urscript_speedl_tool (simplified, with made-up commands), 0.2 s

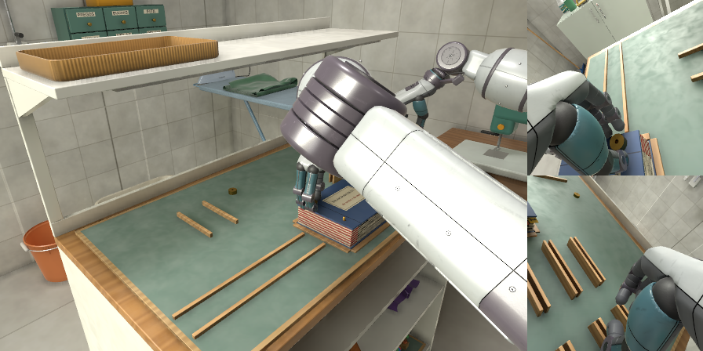R 414 394 1109, 0 100 0, -97 0 25, 14, tips 24 34 133, 26 82 135, 9 54 93. L 106 433 778, 0 100 0, 48 0 88, 29, tips 22 -34 153, 34 -82 154, 10 -83 155. Base. Camera 519, -1 43 90, 100 2 0

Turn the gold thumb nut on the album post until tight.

right: speedl(in_tool([0.000, 0.000, 0.000, 0.00, 0.00, 0.00]), a=5)
right: rq_move(226)
right: set_thumb([0.000, 0.000, 0.000])
right: set_index([0.000, 0.000, 0.000])
right: set_middle([0.000, 0.000, 0.000])
left: speedl(in_tool([0.001, 0.001, 0.002, -0.01, 0.01, -0.02]), a=5)
left: rq_move(195)
left: set_thumb([0.000, 0.000, 0.000])
left: set_index([0.000, 0.000, 0.000])
left: set_middle([-0.005, -0.001, 0.001])
set_base([0.000, 0.000, 0.00])
